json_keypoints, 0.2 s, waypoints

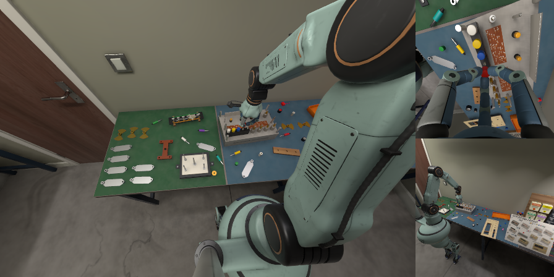R 421 -14 161, -1 0 -100, 73 -68 0, 11, tips 0 -13 146, 13 7 146, -10 6 145. Base. Head -5 60. Camera 35 204 713, 50 -4 -87, -9 -100 0
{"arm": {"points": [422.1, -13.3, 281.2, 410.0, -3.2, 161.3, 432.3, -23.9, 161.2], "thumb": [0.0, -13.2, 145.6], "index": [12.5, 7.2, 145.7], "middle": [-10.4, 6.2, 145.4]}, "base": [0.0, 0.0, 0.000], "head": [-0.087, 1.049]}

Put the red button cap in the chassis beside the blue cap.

{"arm": {"points": [422.1, -13.8, 279.2, 413.8, -7.2, 159.3, 428.5, -20.8, 159.2], "thumb": [0.0, -1.5, 139.7], "index": [-3.4, -1.6, 136.6], "middle": [4.8, -2.3, 136.1]}, "base": [-0.1, -0.1, 0.000], "head": [-0.090, 1.046]}
